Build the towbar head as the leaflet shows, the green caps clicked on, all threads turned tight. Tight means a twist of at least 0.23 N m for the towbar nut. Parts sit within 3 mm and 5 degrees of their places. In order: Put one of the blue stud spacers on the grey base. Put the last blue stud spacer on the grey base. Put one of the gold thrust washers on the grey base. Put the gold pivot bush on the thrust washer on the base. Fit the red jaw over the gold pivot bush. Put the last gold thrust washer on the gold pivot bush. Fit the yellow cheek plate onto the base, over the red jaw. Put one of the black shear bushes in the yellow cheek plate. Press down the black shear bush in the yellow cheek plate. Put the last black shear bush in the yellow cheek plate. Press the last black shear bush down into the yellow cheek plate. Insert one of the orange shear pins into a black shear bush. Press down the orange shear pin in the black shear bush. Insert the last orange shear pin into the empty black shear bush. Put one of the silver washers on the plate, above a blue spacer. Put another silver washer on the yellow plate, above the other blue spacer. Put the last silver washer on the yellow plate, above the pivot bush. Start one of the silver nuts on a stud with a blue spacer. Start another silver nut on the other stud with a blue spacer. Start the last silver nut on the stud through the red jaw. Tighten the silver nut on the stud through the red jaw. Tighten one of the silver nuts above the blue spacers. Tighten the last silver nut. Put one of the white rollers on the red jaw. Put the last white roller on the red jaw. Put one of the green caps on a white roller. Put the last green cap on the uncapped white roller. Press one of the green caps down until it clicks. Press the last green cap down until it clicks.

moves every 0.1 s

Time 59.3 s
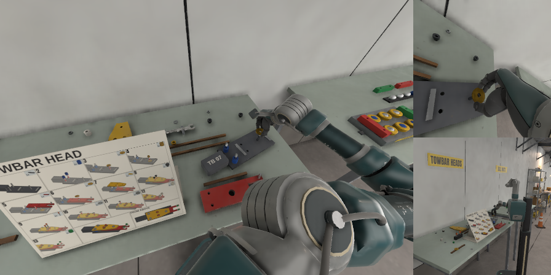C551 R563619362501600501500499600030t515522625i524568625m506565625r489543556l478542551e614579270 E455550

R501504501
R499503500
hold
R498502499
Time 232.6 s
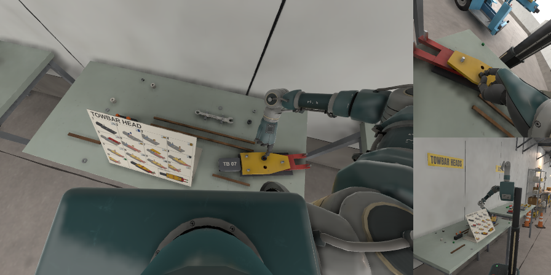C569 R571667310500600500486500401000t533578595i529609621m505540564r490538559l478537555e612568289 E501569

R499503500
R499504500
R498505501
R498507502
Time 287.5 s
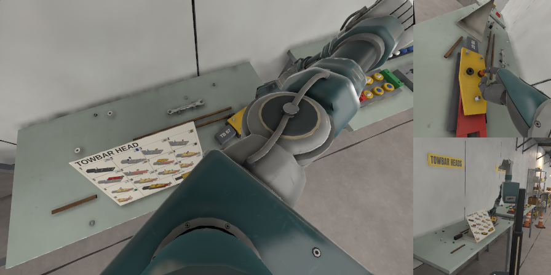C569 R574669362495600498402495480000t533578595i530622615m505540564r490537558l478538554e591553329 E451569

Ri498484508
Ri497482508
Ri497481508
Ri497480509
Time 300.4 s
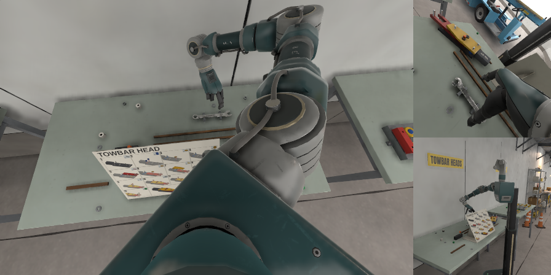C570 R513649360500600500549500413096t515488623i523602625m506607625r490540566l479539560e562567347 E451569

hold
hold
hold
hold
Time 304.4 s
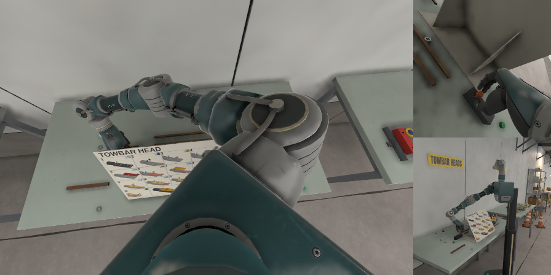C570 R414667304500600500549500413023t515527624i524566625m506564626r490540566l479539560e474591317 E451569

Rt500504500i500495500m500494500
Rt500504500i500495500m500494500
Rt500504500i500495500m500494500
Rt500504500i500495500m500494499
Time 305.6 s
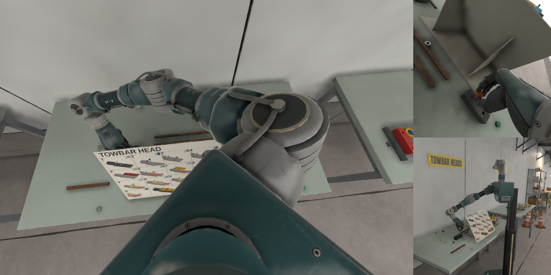C570 R414660305500600500549500413007t516534624i523557625m505556625r490540562l479539557e476589322 E451569

R511460512500491500500t501513496r500500497
R520472522500487500500t501515495i499492497m500492496r500500497l500500498
R527486531500483500500t501517494i498492497m500491496l500500498
R531495536500481500500t501518494i498491497r500501497l500500498
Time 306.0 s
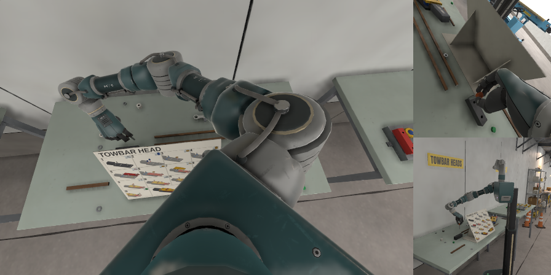C570 R422648314500600500564500423007t516534624i524556625m505555625r490540559l479539554e482583331 E451569

R532497537500481499500l500501498
R531498537500481499500t500514495i498492497m500492496e514484517
R531498536500481499500t500512496i498493497m500493496r499501499e514480517
R531497536500481500500t500514495i498492497m500492496l500501499e515479517
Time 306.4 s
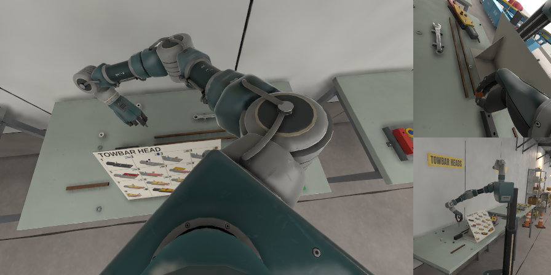C570 R435647330500600500583500444007t515534624i524557625m506556625r490541557l479540552e489577338 E451569

R532497536500481500500t500512496i499494498m500493497r500501499e517482516
R532497537500480500500t500511496r500502499l500501499e517482515
R531497536500480499500e517482513
R531497535500481499500t500512496l500501500e520484512
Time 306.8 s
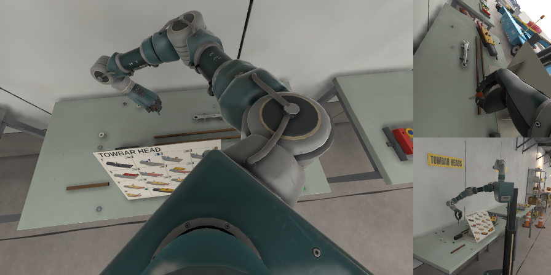C570 R448646346500600500595500470007t515534624i524557625m506556626r490542556l478541551e497568345 E451569

R532497534500481500500
R535497533500481500500
R537497532500481500500
R539497529500481500500
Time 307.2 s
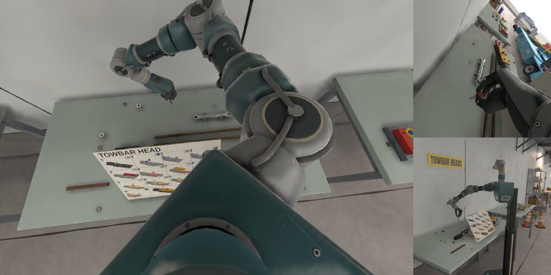C570 R462646361500600500600500498007t515534624i524557625m506556626r490543556l478542551e509563350 E451569

R540496526500481500500
R542496523500481499500
R543497521501481500500t499514495i498493497
R545497518501481500500t500515495i498492497m500492496
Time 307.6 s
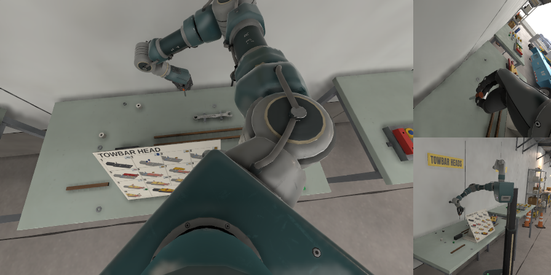C570 R479645372500600500597500526007t515534624i524557625m506556626r490543556l478542551e527559353 E451569

R546497516500481500500t500517494i498491497m500491495
R547497513500481500500
R547497511500481500500
R547496509500481500500
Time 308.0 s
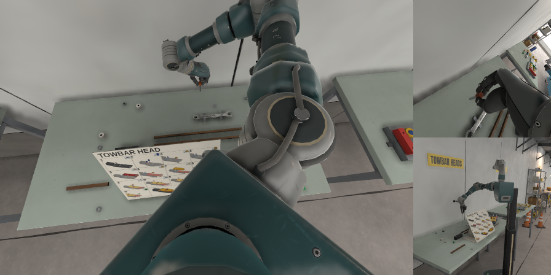C570 R499644378499600500586501552007t515534624i524556625m506556625r490543556l478542551e548555352 E451569

R548497508500481499500
R549497506500481500500
R549497504500481500500
R549496502501481500500
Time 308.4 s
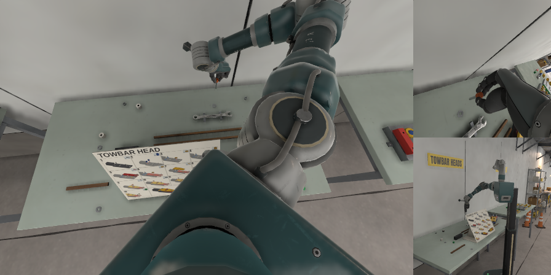C570 R519643382500600499568501573007t515534624i524556625m506556625r490543556l478542551e572554343 E451569

R549497502501481500500
R549497502500481500500
R549497503500481500500
R549497502500481500500e542499452
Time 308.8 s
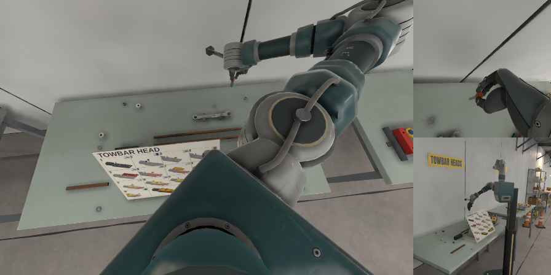C570 R539642384500600500545500589007t515534624i524556625m506556625r490543556l478542551e593553326 E451569

R549497502500481500500e536497453
R549497502500481500500e529496456
R547499502500481500500
R538506502500484500500
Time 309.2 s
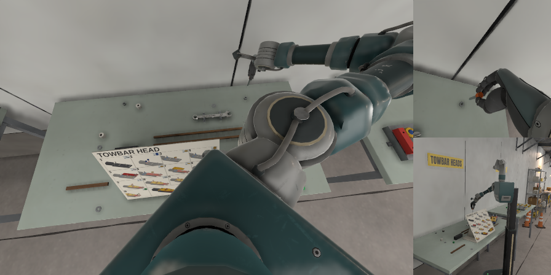C570 R560641385500600500519500598007t515534624i524556625m506556625r490543556l478542551e605551308 E451569

R527511502500487500500
R513509501500492500500
hold
Rt500511497i498494498m500493497
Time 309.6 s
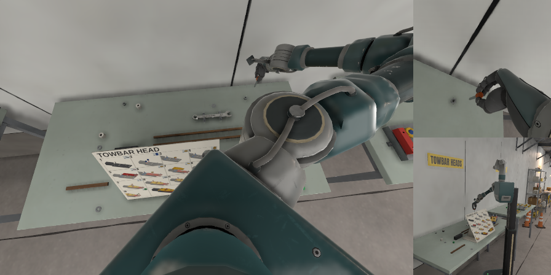C570 R567645386500600500506500600007t515534624i524556625m506556625r490543556l478542551e607548305 E451569

hold
R499500499
Rt500512496
B498503498
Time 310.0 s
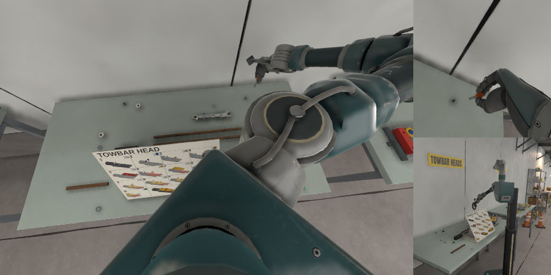C570 R567645386500600500506500600007t515534624i523556625m506556626r490543556l478542551e607549305 E451569

B493510493
B485521485
B478532478
B472542471
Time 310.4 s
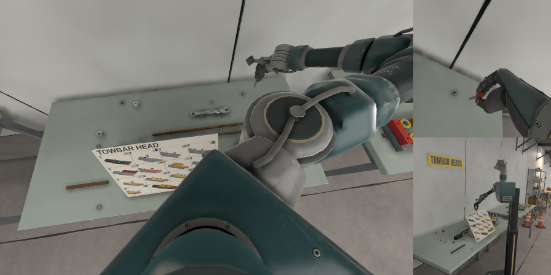C570 R567645385500600499506501600007t515534624i523556625m506556626r490543556l478542551e607548303 E451569

B467549467
B465553464
B464554464
B466552464
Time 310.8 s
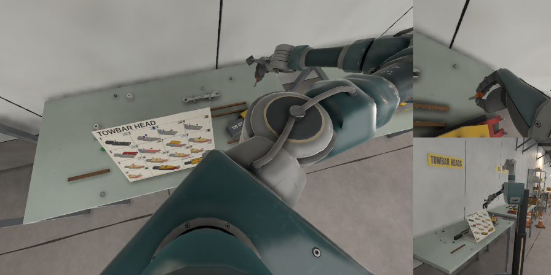C570 R567644386500600500506500600007t515534624i523556625m506556626r490543556l478542551e606549305 E451569

B468548467
B473542471
B478533477
B484523484
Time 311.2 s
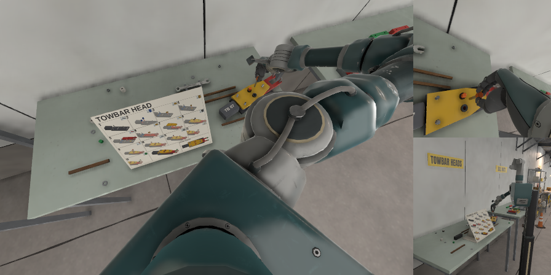C569 R567644387500600500506500600007t515534624i523556625m506556626r490543556l478542551e606549307 E451569

B492511492
hold
hold
hold
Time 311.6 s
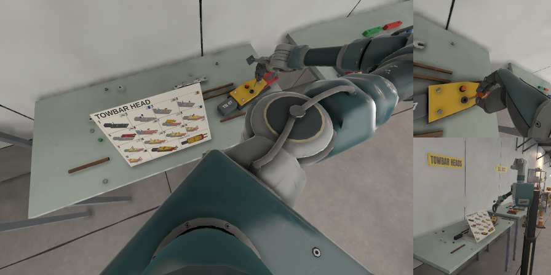C570 R567645387500600500506500600007t515534624i523556625m506556626r490543556l478542551e606549306 E451569

hold
hold
hold
hold
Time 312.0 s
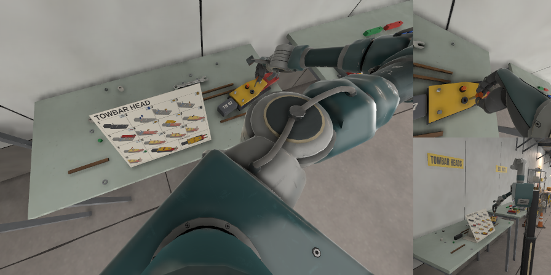C570 R567644386500600500506500600007t515534624i523556625m506556626r490543556l478542551e607549305 E451569

hold
hold
hold
R499506498
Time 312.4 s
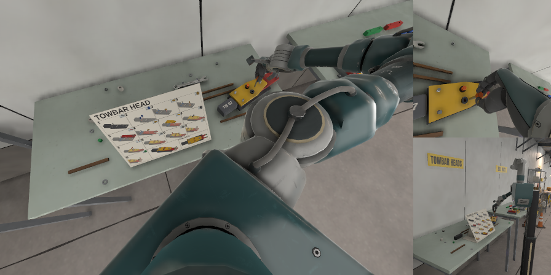C570 R567645386500600500506500600007t515534624i523556625m506556626r490543556l478542551e607549305 E451569

R500513498
R500515499500501500500
R500513499
R499508499
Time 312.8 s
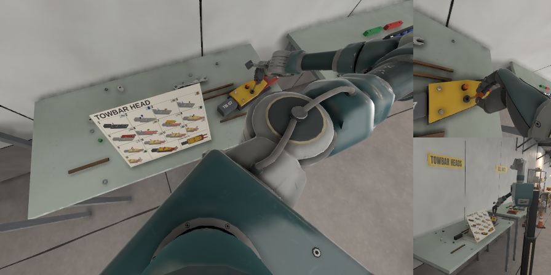C570 R567650386500600500507500600007t515534624i523556625m506556626r490543556l478542551e606551308 E451569

hold
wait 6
R499500499
hold
hold
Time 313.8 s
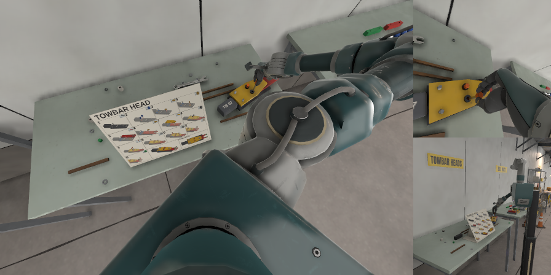C570 R567651386500600500507500600007t515534624i523556625m506556626r490543556l478542551e605551308 E451569

hold
R498501500501500500500
R498504501502500500500
R498504500
R499503499
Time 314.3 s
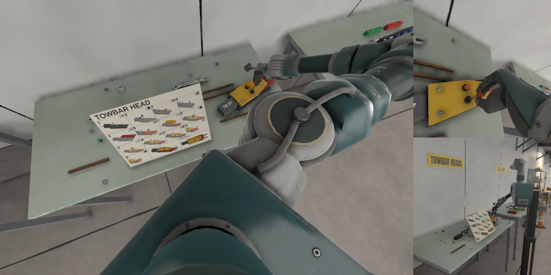C570 R567653386500600501507499600007t515534624i523556625m506556626r490543556l478542551e605552308 E451569

R499502499
R499502499
R499502499
R499503499
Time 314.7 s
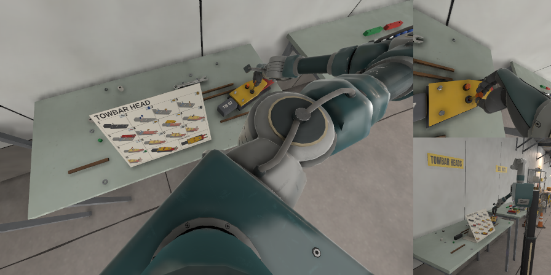C570 R567654386500600501507499600007t515534624i523556625m506556626r490543556l478542551e605553309 E451569

R499508499
R500512499
R500514499
R499514499
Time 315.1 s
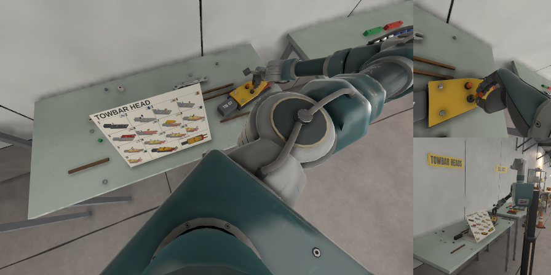C570 R567658386500600501507499600007t515534624i523556625m507556626r490543556l478542551e604555311 E451569

R499514499e495510507
R499514499
R499514499
R499513499e493503511
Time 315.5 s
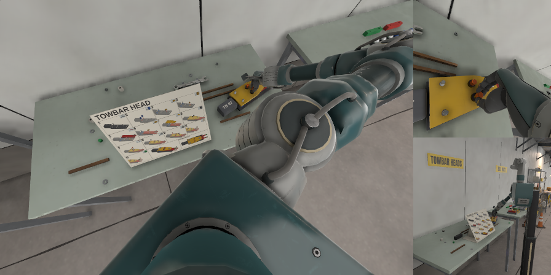C570 R567665386500600501507499600007t515534624i523556625m507556626r490543556l478542551e602559313 E451569

R499508499e494499510
R500504499e495499508
hold
Rt501514495i499494497m499492496
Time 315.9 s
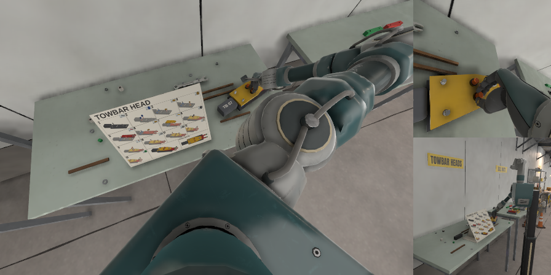C570 R567667387500600501507499600007t515534624i523556625m507556626r490543556l478542551e601558316 E451569

Rt502516495i499493497m499491496
Rt502518494i499492497m499490495
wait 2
Rt501509498i499496499m500495498
Rt500499500i499500500m501500500
Ri500501500m500501500
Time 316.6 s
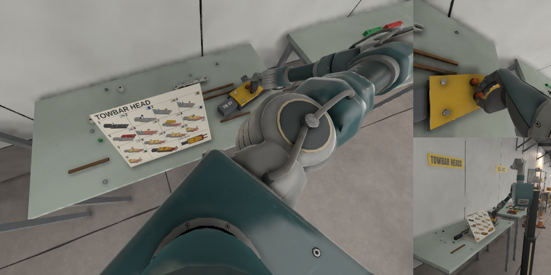C570 R567667387500600501507499600009t515532624i524557625m506556626r490543556l478542551e600558316 E451569

Rt500499500i500502500m500502500
Rt500499500i500502500m499503500
Rt500498499i500503499m500504500
Rt500493500i500508500m500511500r500500503l501498502
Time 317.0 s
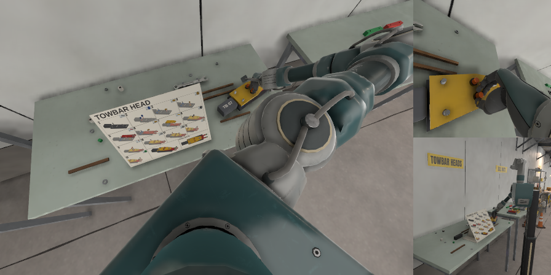C570 R567667386500600501507499600013t515531624i524560625m506558625r490543556l478542551e600558316 E451569

Rt500494500m500512500r500499504l500499502
R499499499t500497501r500497505l501498505
Rt500501500m500502500r500498506l500499503
R499492499t500502500m501498500r500500504l501498504
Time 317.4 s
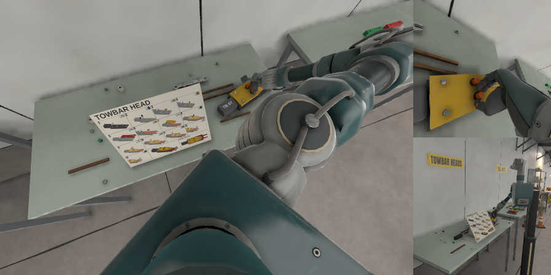C570 R567667386500600501507499600025t515527624i524566625m506569625r490540563l478540555e600558316 E451569

R499479499t500501500r500501503l501499503
R499466498r500500502
R500457498l500500502
R499457499r500499501
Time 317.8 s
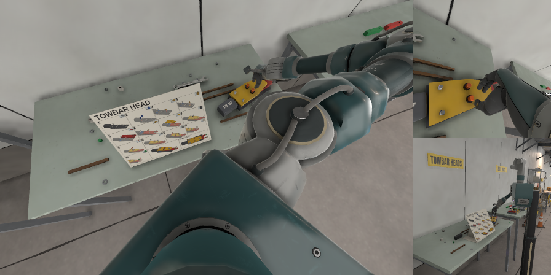C570 R567653386500600501507499600024t515527624i524566625m507567625r490540565l479539559e604552311 E451569

R499464500r500500501e507486486
R499476500
hold
R499498499
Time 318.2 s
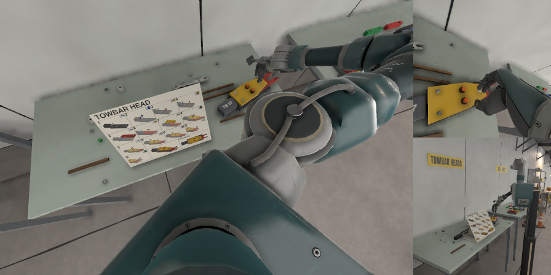C570 R567644386500600501507499600024t515527624i524566625m507567625r490540566l479539559e606547306 E451569

hold
hold
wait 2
Rt500496501i499506501m499496498
Rt500484502i497519502m498484486
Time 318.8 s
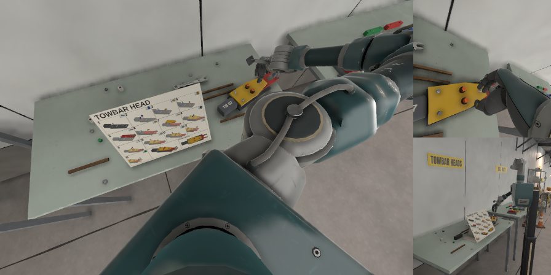C570 R567644386500600501507499600026t515525625i524570626m506564624r490540566l479539559e606547306 E451569

Rt500471501i495531501m499479470
Rt500467498i492532497m501482459
Rt501475497m501493465
Rt500487497m501498483
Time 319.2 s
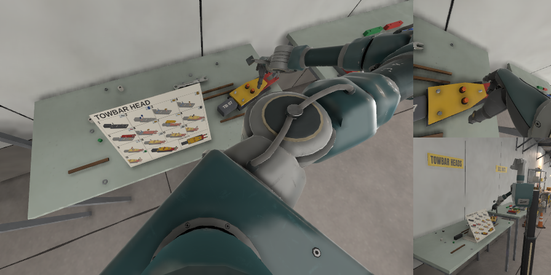C570 R567644386500600501507499600067t515490624i516602625m506543579r490540566l479539559e606547306 E451569

Rm500499494
Rm500500497
Rt500499500
hold
hold
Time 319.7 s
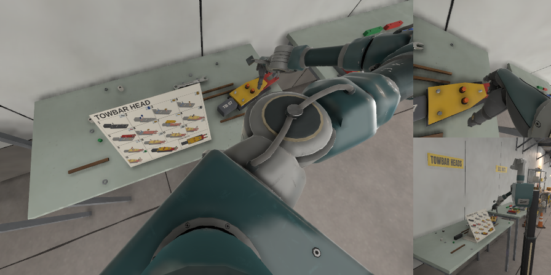C570 R567644386500600501507499600070t515488623i515602625m506543575r490540566l479539559e606547306 E451569

hold
hold
R497483499500498499500t500503501i500497501
R494466498500496499500t500508502i500492501
R487454495500494500500t500511501i500488500e504481487
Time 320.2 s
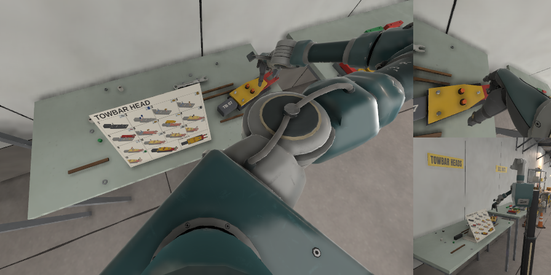C570 R566638386500600501504499600066t515490624i515599626m506543574r490540566l479539559e607544304 E451569

R478451493500494500500t500512501i500490498e503483488
R468454492500494500500t500509498i500491491e500487495
R461461490499493500500t500509493i500489484e498493501
R455468489499493500500t500511486i501490484e497498507
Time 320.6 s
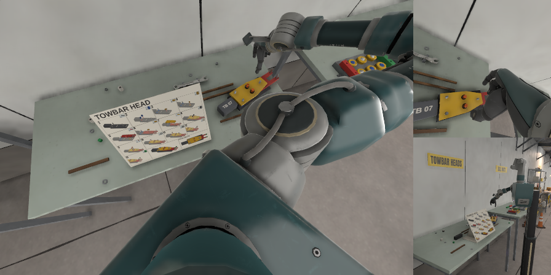C570 R554619383500600501495499600043t515505623i516583617m506543574r490540566l479539559e608538301 E451569

R450473488500493500500t501511484i501490490e495503513
R447479487500494500500t501510488i501492497e493506519
R446484486500494500500t501511494i500496500
R445487486500493501500t500503498i500497500
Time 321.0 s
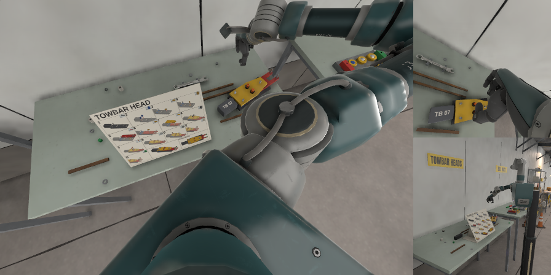C570 R533609378500600501486499599024t516518607i517572608m506543574r490540566l479539559e605540308 E451569

R444490486499493500500t500504500
R444493485499494500500t500502500
R444495485500494500500
R444496485500493500500t500501499i500497499m500500499
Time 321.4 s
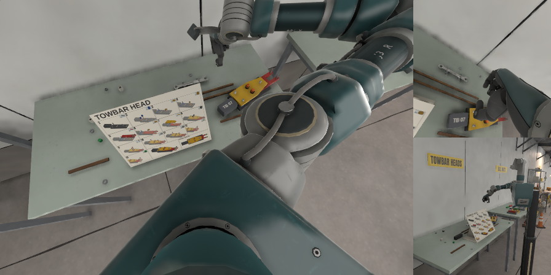C570 R510606372500600501476499597019t516523607i517571608m506543574r490540566l479539559e596545323 E451569

R444496485500493501500t500501500i500499500m500500499
R444496485500493501500m501500500
R445496483500494500500i500501500m500500501
R446496480500494500500i500501500
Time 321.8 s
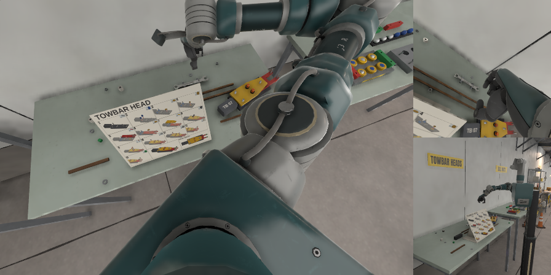C570 R487604365500600501467499594018t516524607i517570608m507543574r490540566l479539559e579552339 E451569

R447496477500493500500e454513527
R449496474500493500500e452510523
R451496471500493501500e451508519
R452497468500494501500e449508516
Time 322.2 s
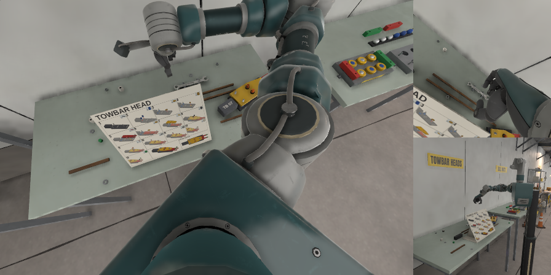C570 R466603355500600500458500591018t516524607i517570607m506543575r490540566l479539559e558558349 E451569

R454496466500494500500
R455495464500493500500
R456496462500493500500
R458496460500493500500
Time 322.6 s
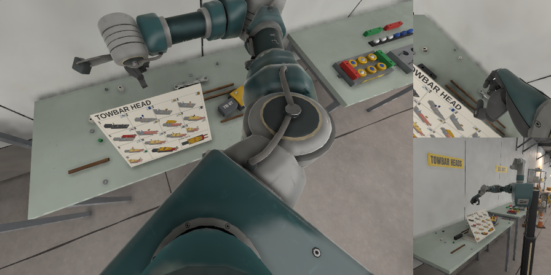C570 R447601341500600500449500586018t516524607i517570607m506543575r490540566l479539559e535560353 E451569

R459496459500493501500
R461496458500494501500
R462496457500494500500
R463496456500493500500
